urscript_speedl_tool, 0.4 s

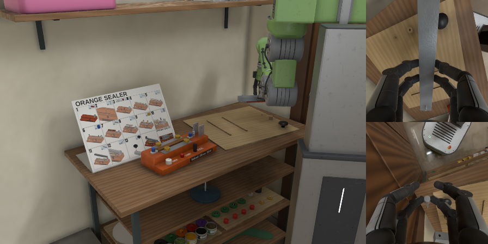R 638 554 1528, 0 100 0, -96 0 -28, 28, tips 18 -22 147, 18 22 147, -18 13 148, -18 -13 148. L 389 555 1663, -1 100 0, 11 0 -99, 23, tips 18 19 146, 18 -20 146, -18 -20 146, -18 19 146. Base. Camera 716, 0 38 92, 100 1 0

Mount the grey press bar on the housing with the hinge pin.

speedl(in_tool([-0.001, 0.010, -0.002, 0.01, 0.00, 0.00]), a=5) # right
rq_move(198) # right
set_thumb([0.000, 0.000, 0.000]) # right
set_index([0.000, 0.000, 0.000]) # right
set_middle([0.000, 0.000, 0.000]) # right
set_ring([0.000, 0.000, 0.000]) # right
speedl(in_tool([-0.008, 0.002, 0.001, 0.00, 0.01, 0.00]), a=5) # left
rq_move(239) # left
set_thumb([0.000, 0.000, 0.000]) # left
set_index([0.000, 0.000, 0.000]) # left
set_middle([0.000, 0.000, 0.000]) # left
set_ring([0.000, 0.000, 0.000]) # left
set_base([-0.100, 0.095, 0.506])
